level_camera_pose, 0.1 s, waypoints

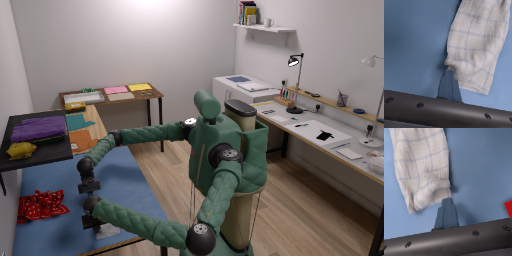R -540 1029 1349, 13 94 -31, -91 -1 -41, 0. L -459 1030 1148, -14 94 31, 91 0 41, 0. Base. Camera 1065, 0 40 92, 100 0 0
R365757587513594469409499459000 L385758537486594531591500541000 B500500500

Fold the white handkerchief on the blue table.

R366758585513594469409500459000 L384758540 B500501500
